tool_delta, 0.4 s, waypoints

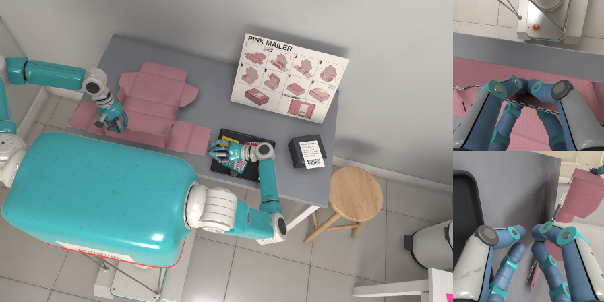R 68 1203 555, -92 35 17, -12 -66 74, 14, tips 0 -13 123, 13 0 123, 0 14 123, -14 0 123. L -275 1124 588, 26 91 -32, -79 1 -62, 1, tips 0 6 122, 6 0 122, 0 -9 122, -10 0 121. Base. Camera 1256, 9 90 42, 99 -10 0

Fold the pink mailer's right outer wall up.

R503503528500500500501i500500499m500501500r500500500 L511495467490509497499t500486491i479500485m500520487r517500489 B500500500
